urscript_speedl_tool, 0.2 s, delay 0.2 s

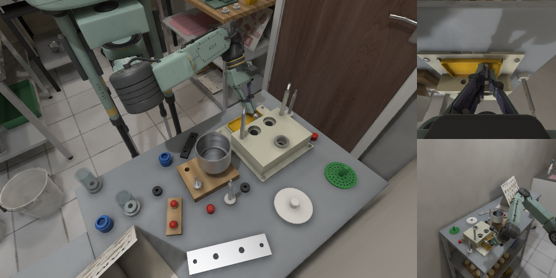R 115 558 574, 31 83 -47, 83 0 55, 7. Base. Camera 609, -4 78 62, 100 6 0

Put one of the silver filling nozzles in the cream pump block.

speedl(in_tool([-0.019, 0.000, 0.013, 0.00, 0.00, 0.00]), a=5)
rq_move(255)
set_base([0.000, 0.000, 0.00])
